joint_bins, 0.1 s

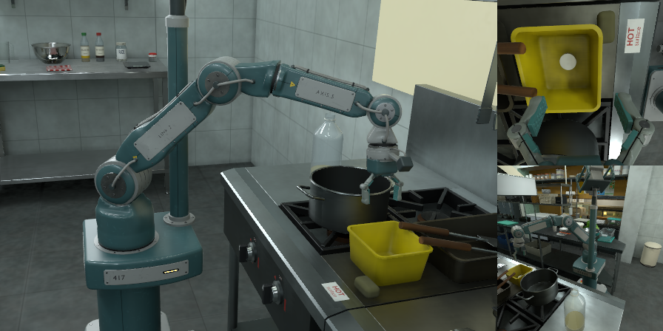R joints -60 38 65 -9 73 -118, 359 533 1033, 17 0 -98, 0 -100 0, 67. Base. Camera 1275 -85 1487, -89 30 -34, 30 95 3

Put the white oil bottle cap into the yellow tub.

128 128 128 128 128 128 255 128 128 128
